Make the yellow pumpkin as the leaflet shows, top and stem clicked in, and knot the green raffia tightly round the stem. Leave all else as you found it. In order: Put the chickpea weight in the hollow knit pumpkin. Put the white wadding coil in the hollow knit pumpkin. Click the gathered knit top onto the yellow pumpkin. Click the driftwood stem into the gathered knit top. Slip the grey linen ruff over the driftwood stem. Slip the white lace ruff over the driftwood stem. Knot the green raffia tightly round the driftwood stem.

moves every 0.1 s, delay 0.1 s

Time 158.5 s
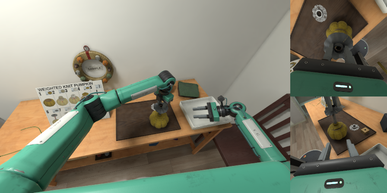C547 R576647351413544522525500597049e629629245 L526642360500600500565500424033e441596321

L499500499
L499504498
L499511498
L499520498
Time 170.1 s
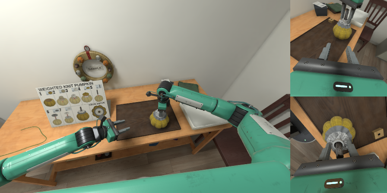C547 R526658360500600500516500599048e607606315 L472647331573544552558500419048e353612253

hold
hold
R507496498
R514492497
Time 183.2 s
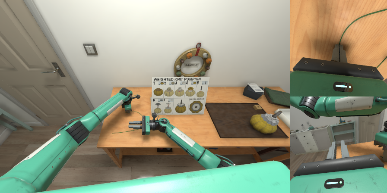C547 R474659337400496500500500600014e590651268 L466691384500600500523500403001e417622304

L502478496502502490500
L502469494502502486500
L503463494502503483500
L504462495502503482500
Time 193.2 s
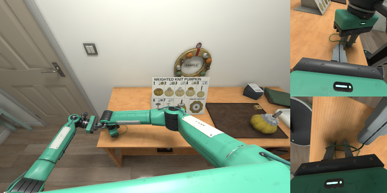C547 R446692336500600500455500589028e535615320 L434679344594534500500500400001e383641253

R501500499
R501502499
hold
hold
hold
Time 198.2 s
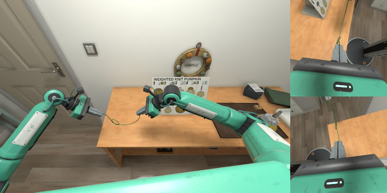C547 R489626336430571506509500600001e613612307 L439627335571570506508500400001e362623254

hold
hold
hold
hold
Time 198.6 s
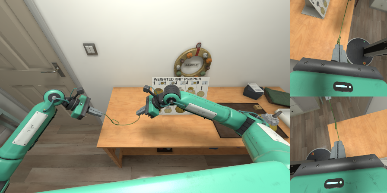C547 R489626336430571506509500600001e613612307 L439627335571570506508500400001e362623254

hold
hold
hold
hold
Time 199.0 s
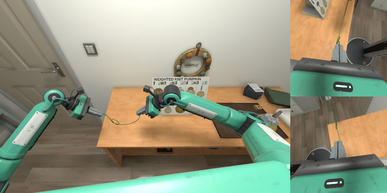C547 R489626336430571506509500600001e613612307 L439627335571570506508500400001e362623254

hold
hold
B500499500
B499495499
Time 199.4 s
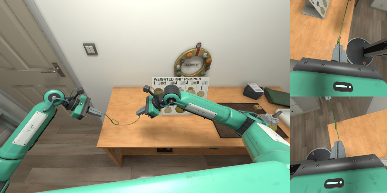C547 R489626336430571506509500600001e613612307 L439627335571570506508500400001e362623254

B498487498
B497478498
B496469497
B494462495
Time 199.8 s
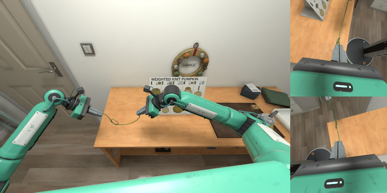C547 R490626336430571506509500600001e614612307 L440627335571570506508500400001e364623254

B493455494
B493449494
B492444494
B491439493
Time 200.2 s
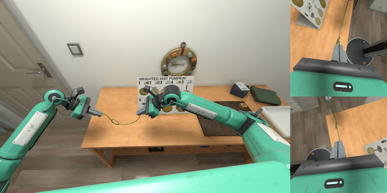C547 R489626336430571506509500600001e613612307 L440627335571570506508500400001e363623254

B490435492
B490432492
B490430491
B489429491
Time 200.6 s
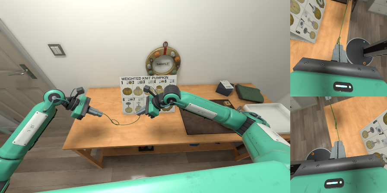C547 R489626336430571506509500600001e613612307 L439627335571570506508500400001e362623254

B489430491
B490430492
B490433492
B490436492
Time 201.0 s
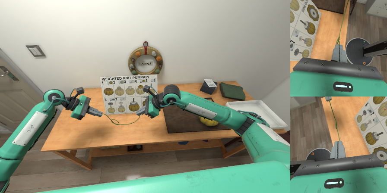C547 R489626336430571506509500600001e613612307 L439627335571570506508500400001e362623254

B491441493
B492445494
B493451494
B494458495
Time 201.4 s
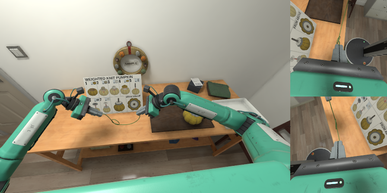C547 R489626337430571506509500600001e612612307 L439627335571571506508500400001e361623254

B495465496
B496473497
B497481497
B499490498
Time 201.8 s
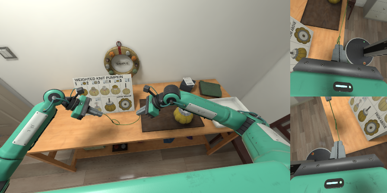C547 R489626337429571506509500600001e612612307 L439627335571571506508500400001e361623254

hold
hold
hold
hold
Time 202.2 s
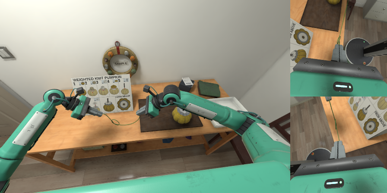C547 R489626336430571506509500600001e613612307 L440627335571570506508500400001e363623254

hold
hold
hold
hold
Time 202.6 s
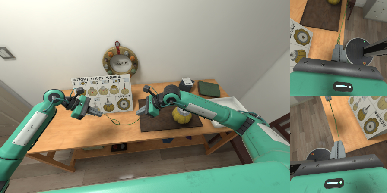C547 R489626337430571506509500600001e613612307 L439627335571570506508500400001e362623254

hold
hold
hold
hold
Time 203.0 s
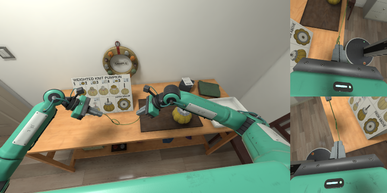C547 R489626337430571506509500600001e613612307 L439627335571570506508500400001e362623254

R503499499 L503499499
R507498500 L507498500
R514497503 L514497502
R521496505 L521496503500499500500
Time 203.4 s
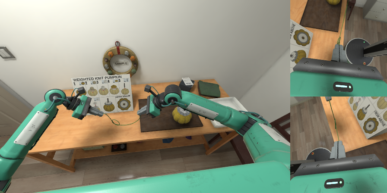C547 R492625337430571506509500600001e615611306 L442627336571570506508500400001e364624256

R530495507 L530495505500498500500
R537494508500500501500 L537493507501498500500
R544493510 L544492508501498499500
R549492512 L549492509500497499500
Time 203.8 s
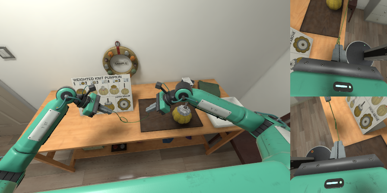C547 R507623341429570506509500600001e627605298 L457625339571570508511500401001e371627265

R552492513500500501500 L552492510500497499500e535511533
R553492513 L553491510501497499500e538509533
R552492512500499501500 L553491510e538507532
R552492512 L552491510501497500500e538504531
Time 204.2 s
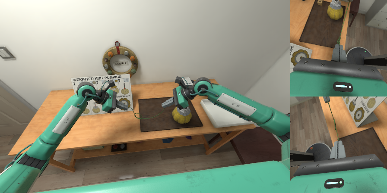C547 R529620346428569506508500600001e641595286 L480621344571569510514500401001e386631279

R552492512500500501500 L551491510500497499500e539502529
R552491513 L551491510500497499500e540500527
R551492513 L551491510501497499500e541499526
R551492512 L551492509501497499500e541497524
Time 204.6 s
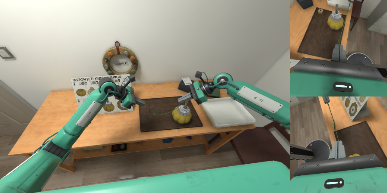C547 R549617351428569506508500600001e647587278 L499618348571569513518500402001e399631288

R551492512501500501500 L551491509501497499500e542495522
R551491512 L551491510e543493521
R551492512 L551491510500497499500e544492519
R551492512500499500500 L551491510500497499500e544490518
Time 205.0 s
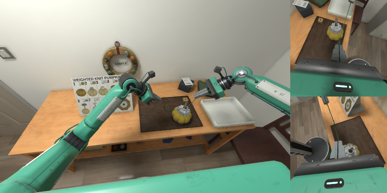C547 R574613357427568506508500600001e653578269 L525615353571568516522500402001e421628299

R550492512 L550491510501497499500e543489516
R548492512500500500500 L548491510501497499500e542488513
R544492511500500501500 L544492508501497499500
R539492509 L538493507
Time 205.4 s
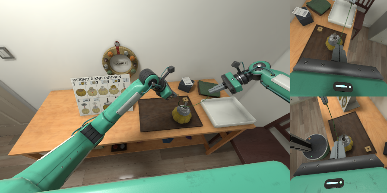C547 R595610362426567505507500600001e653575268 L546611357571568519526500403001e438623305

R530494506 L530494505501498499500
R522496505 L522495504
R513497503 L513496502
R507497501 L507497501
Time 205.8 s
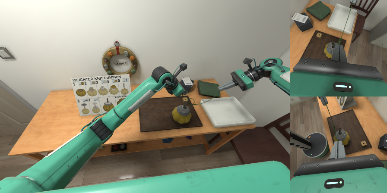C547 R606608365426567505507500600001e653576269 L557610359571567521527500404001e447619307

hold
R500499499
hold
R499499498
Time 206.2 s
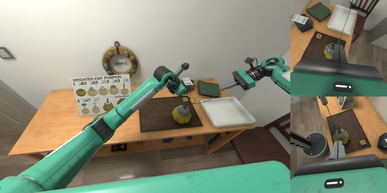C547 R607608365426567505507500600001e653576269 L558609359571567521528500404001e448619307

hold
hold
R498499498
R497498498 L497498498
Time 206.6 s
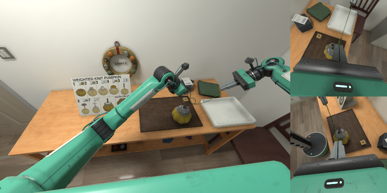C547 R607608365426567505507500600001e653576269 L558609359571567521528500404001e447619307

hold
hold
R499499498 L499499499
hold
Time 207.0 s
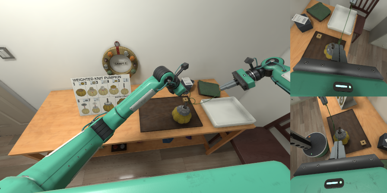C547 R607608365426567505507500600001e653576269 L557609359571567521528500404001e447619307

hold
hold
hold
hold
R498504499 L498505499
